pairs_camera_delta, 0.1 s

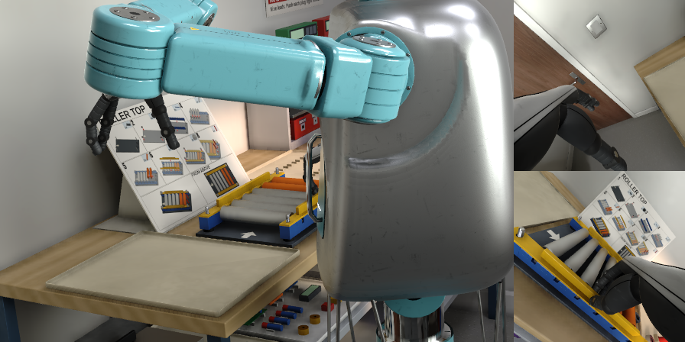R 145 48 1917, 5 95 31, -86 -11 49, 3, tips 14 40 124, 21 58 125, 4 59 125. L -186 -43 1314, 8 96 26, 98 -3 -18, 96, tips 15 12 123, 21 -106 124, 4 -106 125. Base. Camera 623, -8 -96 -26

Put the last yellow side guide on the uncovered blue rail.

R: position x=+0 y=+1 z=+0 grip=+3 thumb thumb_x=+0 thumb_y=-1 thumb_z=+0 index index_x=+0 index_y=+2 index_z=+0 middle middle_x=+0 middle_y=+2 middle_z=+0 | L: position x=+0 y=+0 z=+0 | base forward=+0 left=+0 turn_left=+0.0
